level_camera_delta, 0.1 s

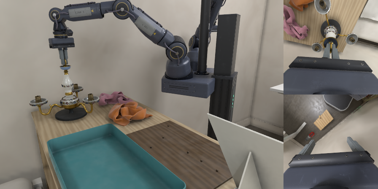R 534 84 1639, 0 100 0, -100 0 4, 110. L -401 137 1043, 0 100 0, -73 0 -68, 6. Base. Camera 430, -1 29 96, 100 2 0

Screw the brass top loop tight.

R500500500 L501500499500556500494 B500500500
